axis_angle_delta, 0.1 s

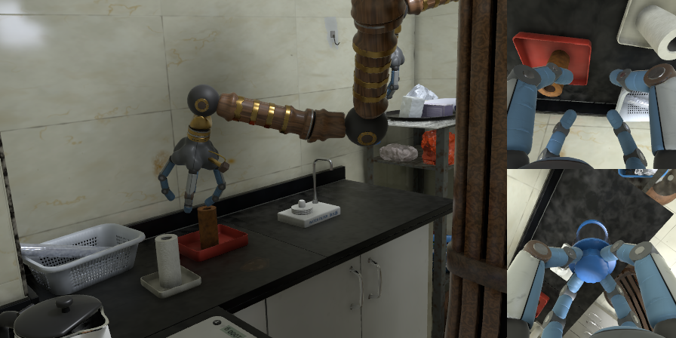R 598 -311 411, 30 -4 -95, -95 8 -30, 44, tips 0 -32 178, 32 0 178, 0 32 177, -31 0 177. L 592 431 193, 31 7 -95, -82 53 -23, 81, tips 0 50 179, 51 0 178, 0 -50 178, -50 1 178. Camera -609 978 551, 83 -52 -22, -54 -84 -6

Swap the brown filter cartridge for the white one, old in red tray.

right position: 0.0 0.0 0.0; rotation: 0.05 -0.99 -0.11 0.1; gripper: 2.9; thumb: 0.0 1.9 -0.9; index: -3.3 0.2 -1.8; middle: 0.1 -3.1 -1.7; ring: 3.0 0.0 -1.6
left position: -3.3 4.0 -0.2; rotation: -0.01 0.07 1.00 8.0; thumb: 0.0 0.0 0.0; index: 0.0 0.0 0.0; middle: 0.0 0.0 0.0; ring: 0.0 0.0 0.0
